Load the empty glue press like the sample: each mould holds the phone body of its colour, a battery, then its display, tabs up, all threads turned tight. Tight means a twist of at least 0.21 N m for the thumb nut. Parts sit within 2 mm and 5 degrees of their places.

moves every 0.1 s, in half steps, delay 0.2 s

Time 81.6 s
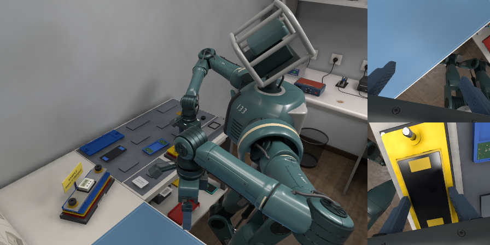C533 R510705521500600500422500562067e534624588 L510655377500600500507500600110e570612333

R500498500500500500490
hold
R501498502
R501500504500500500495
hold
R500500503500500500506
hold
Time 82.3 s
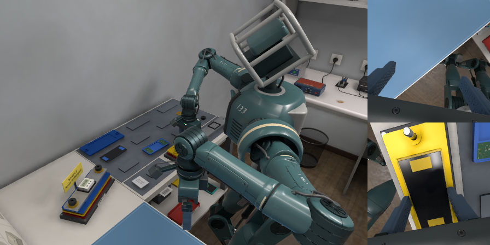C533 R510705521500600500422500562063e534624588 L510655377500600500507500600110e570612333

R500502500
hold
hold
hold
hold
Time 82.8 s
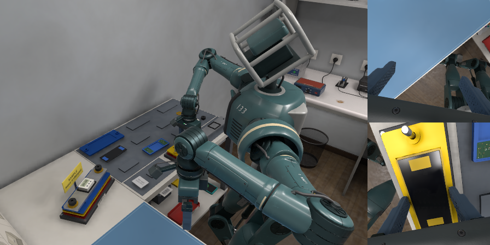C533 R510705522500600500422500562069e535624588 L510655377500600500507500600110e570612333

R500500500500500500489
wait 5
R500498500
R501498502
hold
hold
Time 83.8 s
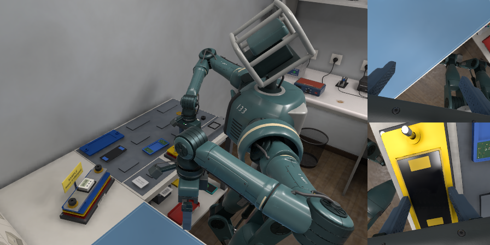C533 R510705522500600500422500562066e535624588 L510655377500600500507500600110e570612333

R503500500500500500506
hold
hold
R500502500
hold
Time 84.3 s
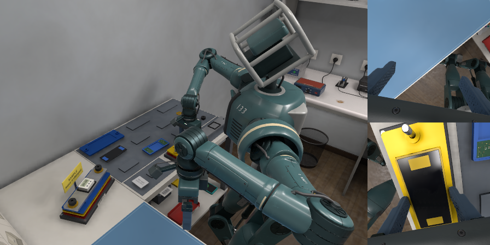C533 R511705522499600500422500562069e535624589 L510654377500600500507500600110e570612333

hold
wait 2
R500472500
R499442498
R499420498e518462507
R498406501e522456506
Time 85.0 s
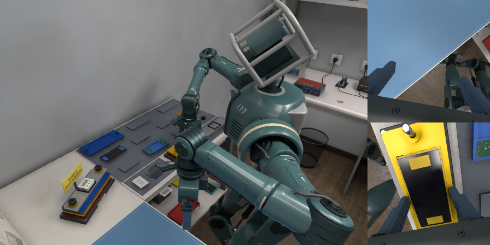C533 R511703522499600500422500562069e536624589 L510655377500600500507500600110e570612333

R500400500
R500404500
R500424500
R500452500
R497476500
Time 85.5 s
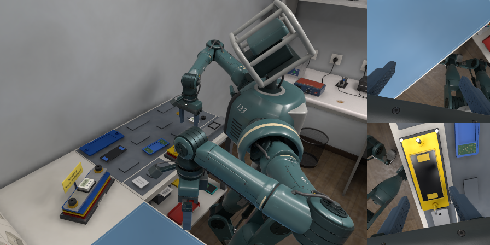C533 R511677522499600500422499562069e541614591 L510655377500600500507500600110e570612333

hold
R500500500
hold
hold
B500500496
B500500488
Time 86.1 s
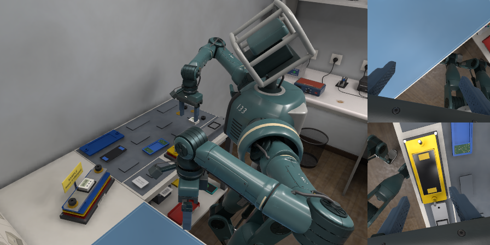C533 R511671522499600500422500562069e542611590 L510655377500600500507500600110e570612333

B500500479
B500500470
B500500462
B500500454
B500500447
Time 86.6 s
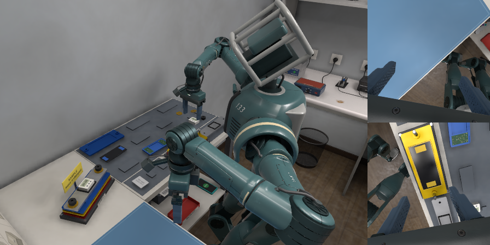C533 R515671527499600500426500568069e550611593 L504655383500600500514500599110e562612334

B500500441
B500500436
B500500430
B500500427
B500500423
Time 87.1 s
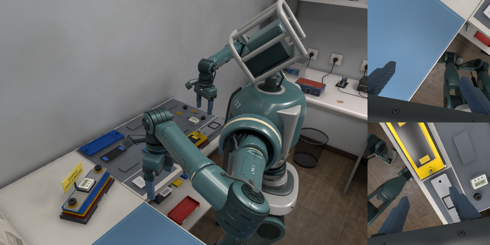C533 R529671540499600500441500581069e578611597 L489655401500600500533500594110e535612342

B500500422
B500500420
B500500420
B500500421
B500500422
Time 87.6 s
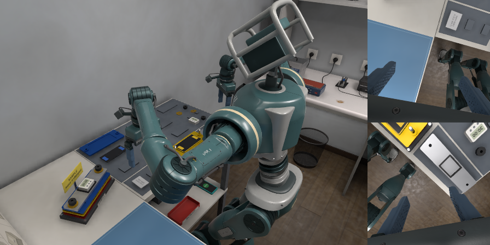C533 R556671554500600500470500596069e617611593 L474655435500600500562500579110e501612362

B500500425
B500500430
B500500432
B500500437
B500500445
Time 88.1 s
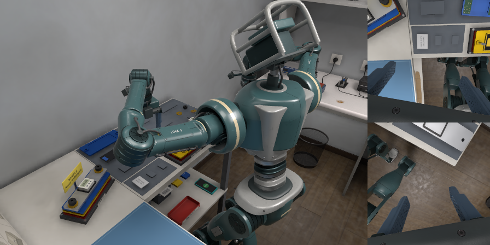C533 R583671558500600500499500600069e653611578 L470655468500600500582500557110e474612391

B500500452
B500500459
B500500465
B500500473
B500500483
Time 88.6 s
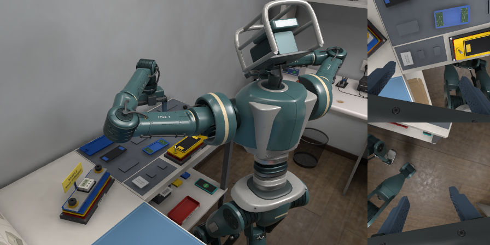C533 R601671557500600501518500598069e675611562 L472655490500600500591500541110e462612415

B500500492
hold
hold
hold
L498500501500498500500
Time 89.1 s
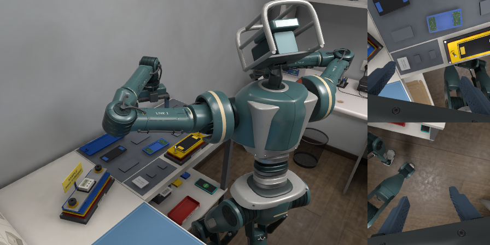C533 R605671556500600501523500597069e680611556 L474655495500600500593500536110e459612422

L495502504500494497500
L490504507504488495500e497512500
L486506511505480494500e496518501
L481508514506474491500e496520501
L476510518504468489500e494524505
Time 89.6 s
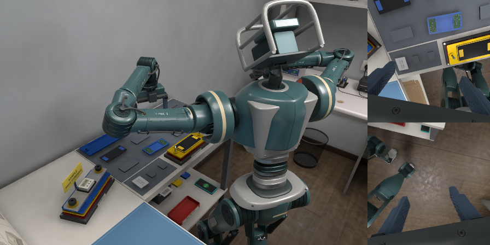C533 R605671556500600501523500597069e680611556 L472655496503600501590497543110e459613422

L471514521503464488500e490528507
L468518524504460485500e491526512
L466522528502456483500e490530513
L464526529501452484500e488534517
L461528534498450484500e487532522
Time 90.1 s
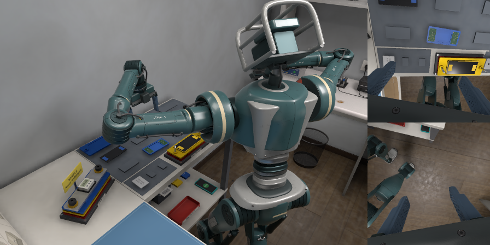C533 R605671556500600501523500597069e680611556 L465659502513599507570485570110e457619424

L459532535495450484500e488526524
L461538534494450485500e489524528
L459540535492448486500e488524531
L459538538489448488500e487524537
Re497496500 L457540537487448492500e488512541
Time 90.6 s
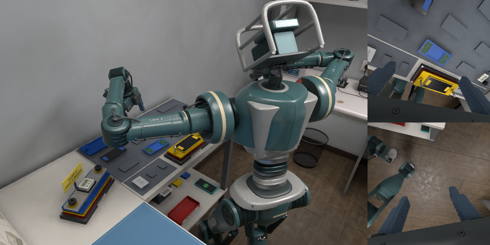C533 R605671556500600500523500597069e680612556 L454668511524596513526481595110e453628430

Re499498498 L456538535485450496500e490502540
L451534534483446498500e489498543
Re499496498 L445532530481444501500e490492547
Re498506501 L448526524484452505500e493488540
Re501510502 L450516517485456506500e496486535
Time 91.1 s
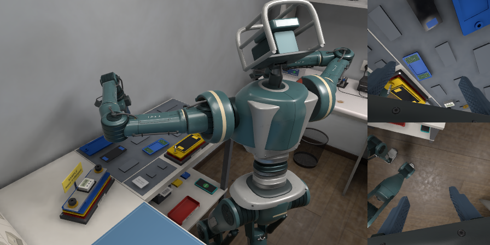C533 R605670556500600501523499597069e680611556 L442678521523597511477495597110e450631441

L451512511486458508500e498484534
L449506508487462512500e500480530
L451502504490464513500e499478526
L454496502491468512500e501480519
L457492499493472510500e502482516
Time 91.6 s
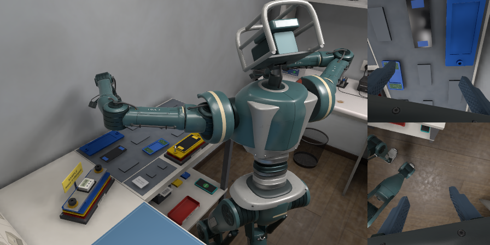C533 R605671556500600500523500597069e680612556 L428682525511599504441503581110e449627451

L464492499494476512500e501486514
L472492499496482511500e502486509
L480494497498488507500
L489496498500492503500
L494498499
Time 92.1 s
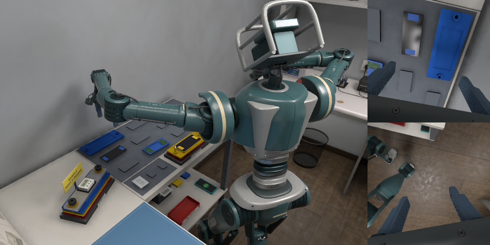C533 R605671556500600501523500597069e680612556 L418680525501600501424501565110e449622456

hold
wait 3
L501502502
hold
hold
hold
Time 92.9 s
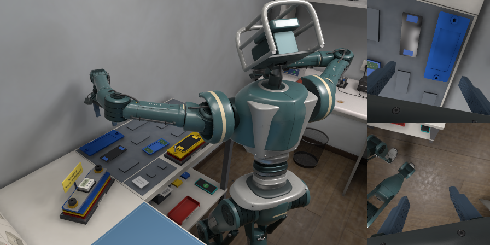C533 R605671556500600501523500597069e680612556 L416679524500600500422500563110e449621456

L484518509498500501491
L468540521
L460564527
L457574527
L470564517
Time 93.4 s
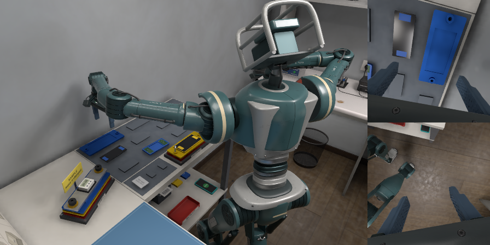C533 R605671556500600501523500597069e680612556 L412685528500600500422500563101e449622461

L486546508
L495524504
hold
hold
hold
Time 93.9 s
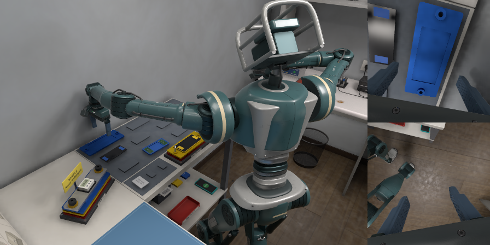C533 R605671556500600501523500597069e680612556 L407698531500600499422500563101e451628472

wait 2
L500520500
L500540500
L501548502
L501548502
L503540500498502501500
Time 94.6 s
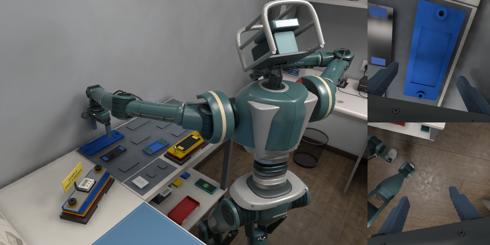C533 R605671556500600501523500597069e680612556 L407701531500600500422500563101e451630472

L500528500
L500522500500500500500
L500520500
L500512500
hold
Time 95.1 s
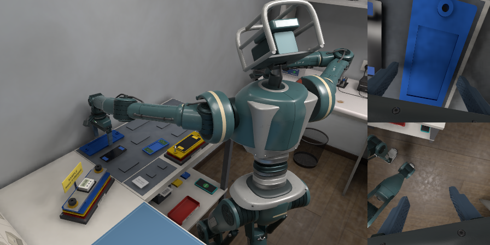C533 R605671556500600501523500597069e680612556 L407713531500600499423500563101e451634475

hold
L500500500500500500476
hold
hold
hold
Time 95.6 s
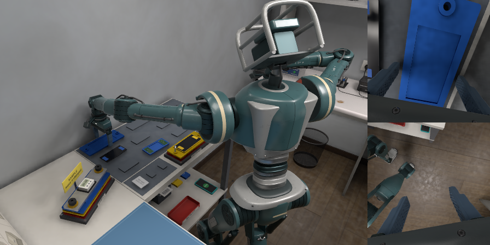C533 R605671556500600501523500597069e680612556 L407714531500600499422500563093e452635475

hold
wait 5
L500472500
L502442499
Re500500500 L513418500e494454475
L528406501
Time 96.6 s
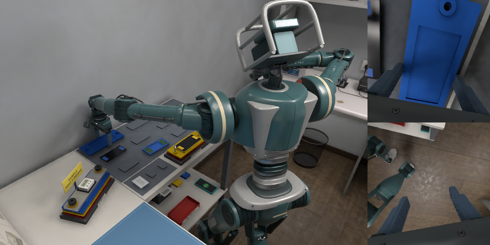C533 R605671556500600500523500597069e680612556 L407712531500600499423500563086e451634475

L555418507
L579444509
L596470511
L601488512
L604496513
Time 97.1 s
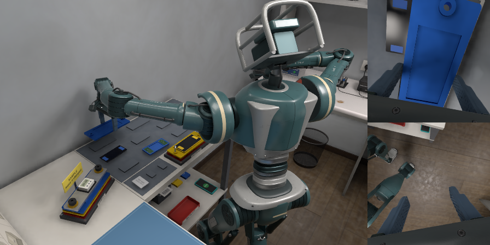C533 R605671556500600500523500597069e680612556 L419691532499600499422500563086e450623465

L606498511
L606500511e501492504
L604500513e502490516
L605500514e503490525
L607498513
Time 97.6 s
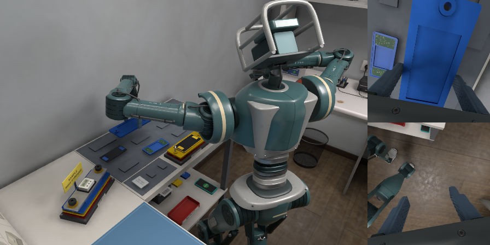C533 R605671556500600501523500597069e680611556 L448690535499600500422500563086e449622461

L604498513
L604498513497500500500
L604500513
L604500513
L604500513e518482559
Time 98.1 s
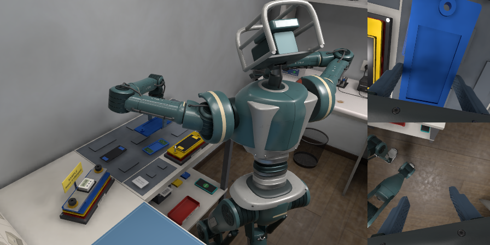C533 R605671556500600501523500597069e680612556 L474690538500600499422500563086e451620470

L596502511
L572510509
L541518505
L517512502
L503502500
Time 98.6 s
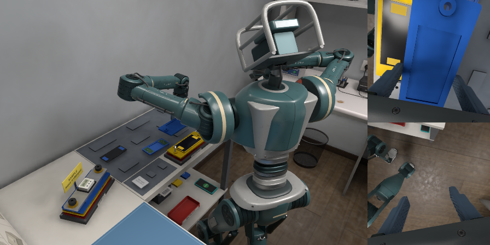C533 R605671556500600500523500597069e680612556 L503691541500600499422501563086e456617486

L500498500
hold
L502498496
L508498477501502502500
L518498454
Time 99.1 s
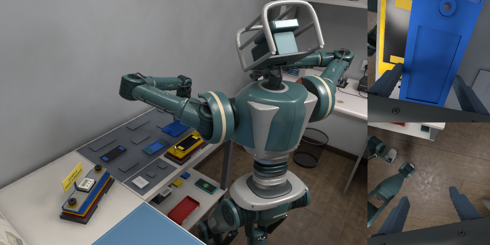C533 R605671556500600501523500597069e680612556 L505693541500600499422501563086e457617487

L529498431
L532500422
L525506439
L514512465e497500492
L506510485
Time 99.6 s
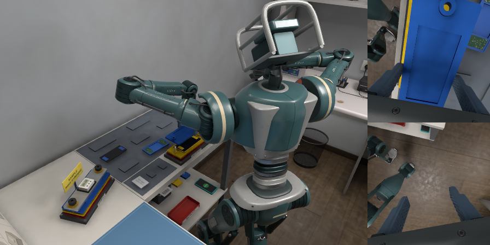C533 R605671556500600500523500597069e680612556 L511693525500600500423500564086e454618481

L502502496
hold
hold
L500510500
L500520500
L500524500
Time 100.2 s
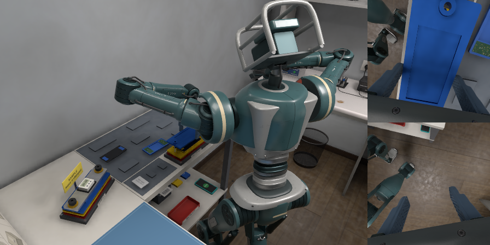C533 R605671556500600500523500597069e680612556 L513695522500600499423500564086e454618480

L500524500
L500522500
L500518500
L500510500
hold
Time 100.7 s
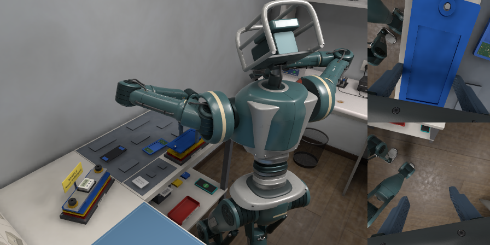C533 R605671556500600500523500597069e680612556 L513700522500600499423500564086e454621482

hold
L500492500495500504500
L498486501490500507500
L498488501
hold
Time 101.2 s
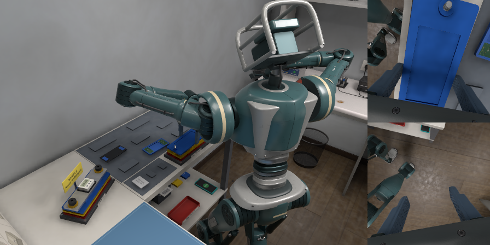C533 R605671556500600501523500597069e680612556 L513702522499600498423501564086e454622483

L500500500
L500502500
L500508500
L500510500
hold
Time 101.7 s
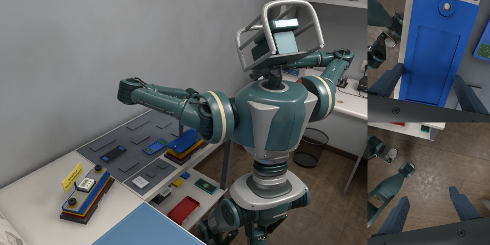C533 R605671556500600501523500597069e680612556 L512701522497600495423501563086e455621485

hold
hold
L501494502503502498500
L503490500506502498500
L501490502504500499500
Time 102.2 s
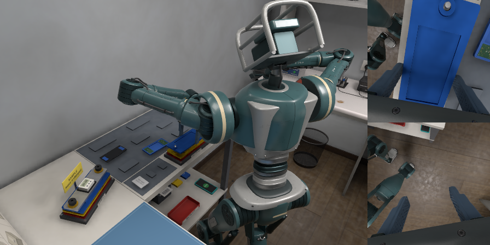C533 R605671556500600501523500597069e680612556 L512702522497600495423501563086e455621486

hold
L500500500
L499504498
L499506498
L499506498
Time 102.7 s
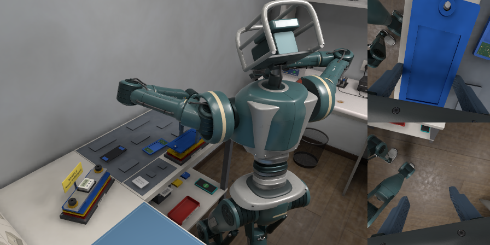C533 R605671556500600500523500597069e680612556 L513701523498600498423500564086e455621484

L500504500
hold
hold
hold
L500506500
L500514500
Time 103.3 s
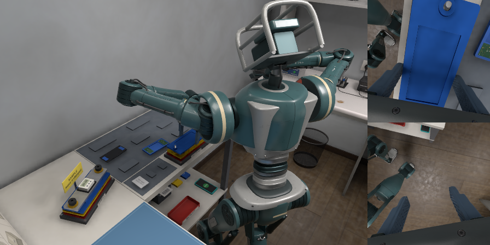C533 R605671556500600500523500597069e680612556 L513703522498600498423500564086e455622484

L500516500
L500510500
L500504500
hold
hold
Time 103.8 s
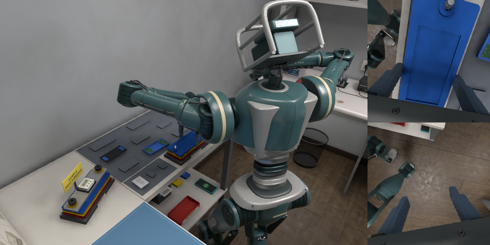C533 R605671556500600501523500597069e680612556 L513705522498600498423500564086e455623485

L500502500500500500510
L500500500500500500509
hold
L499494498e504490502
L496472498
L487452500500500500478
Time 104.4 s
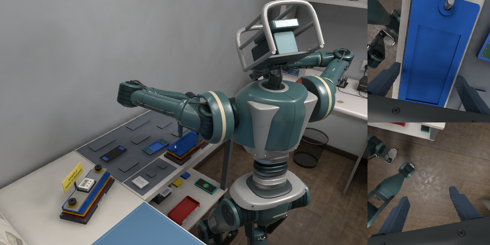C533 R605671556500600500523500597069e680612556 L513705522498600498423500564095e455623485

L457448499500502500500
L426452498499504498500
L408472496500506497500
L399492498502506499500
L399504498502506499500e491512427
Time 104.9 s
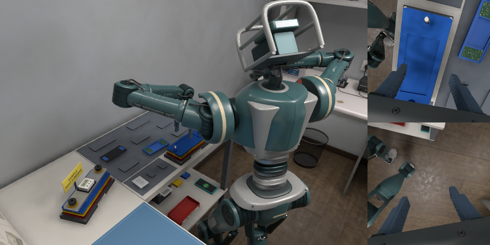C533 R605671556500600500523500597069e680612556 L503694522498600498424500565073e452619473

L402514498502506499500
L417538499
L439562498500502500500
L467560499
L488546501
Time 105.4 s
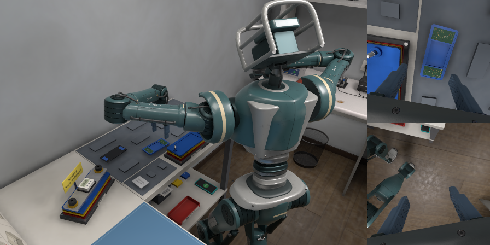C533 R605671556500600501523500597069e680611556 L477697522500600499427501568073e449623455

L498524501
hold
hold
hold
hold
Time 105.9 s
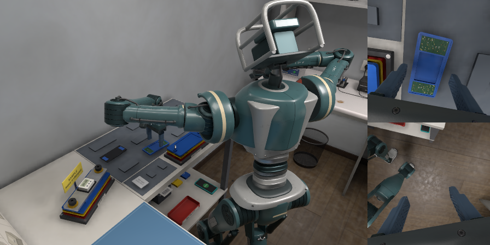C533 R605671556500600501523500597069e680611556 L473707522500600499428501569073e449626456

L503512500
L503526500
L503528500
L500524500501502502500
L500512500
L500504500500500500500
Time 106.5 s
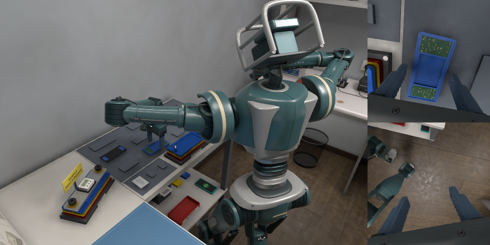C533 R605671556500600501523500597069e680611556 L473712522500600499427501569073e449627457

hold
L500500500500500500481
hold
hold
hold
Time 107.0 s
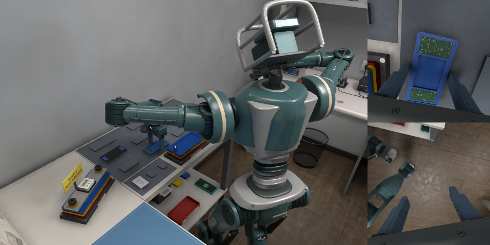C533 R605671556500600501523500597069e680611556 L473713522500600500428500569064e449628458

hold
L500500500500500500494
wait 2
L500472500
L504442499
L522420499e501476484
L542412499e501474494
